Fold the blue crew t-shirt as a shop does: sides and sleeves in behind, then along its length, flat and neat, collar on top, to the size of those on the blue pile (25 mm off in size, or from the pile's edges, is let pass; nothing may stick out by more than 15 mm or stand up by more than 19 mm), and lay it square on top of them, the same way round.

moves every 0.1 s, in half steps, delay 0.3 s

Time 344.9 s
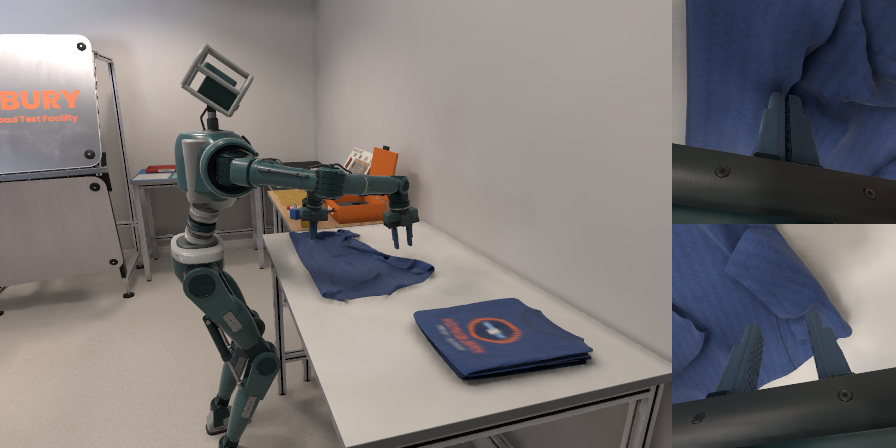C516 R556622596514599504595486528038e494556543 L472640675492600498595508529002e425576729

L504500500499500503500
L507498500
L512498500499500503500
L513500499
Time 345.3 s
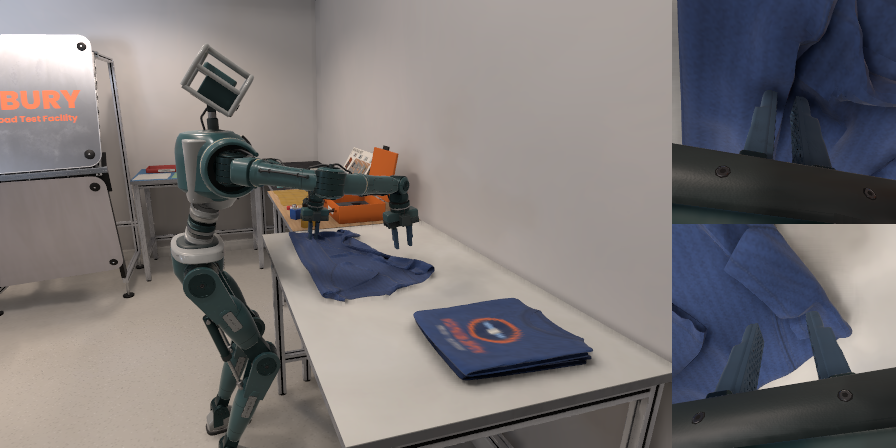C516 R556622595514599504595486528038e494556543 L473640675491600497595510529014e425576729

L516500500
L516498500498500501500
L514496501
L512490500500500500500
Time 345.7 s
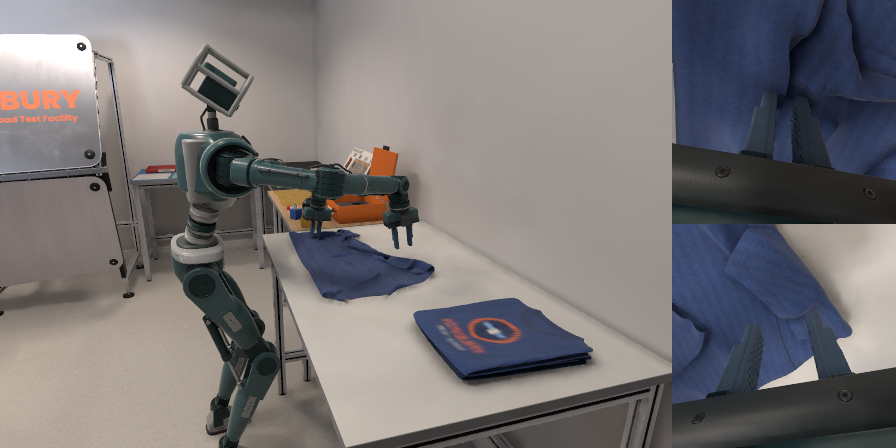C516 R556622595514599504595486528038e494556543 L476640675489599497595511528014e427576727

L511482498
L508474498501500497500
L506468499501500495500
L507466500
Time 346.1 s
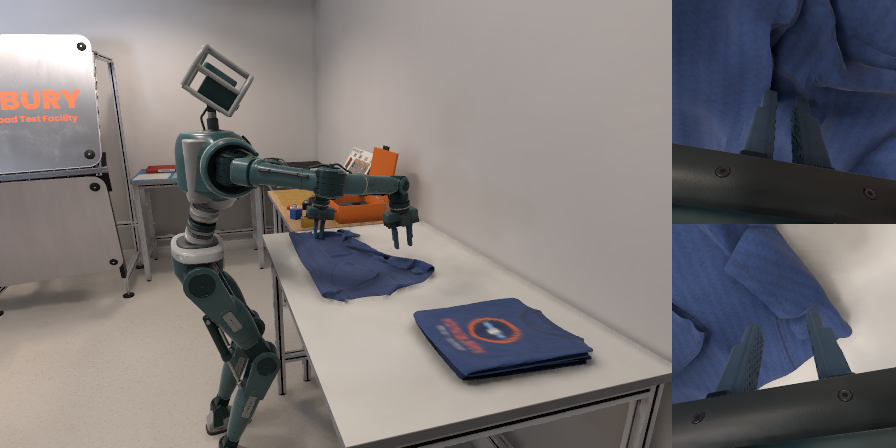C516 R556622596514599504595486528038e494556543 L479638675489599496595512528014e429575726

L510468501502500496500
L513474502502502496500
L515480505500506496500
L519482510500510496500
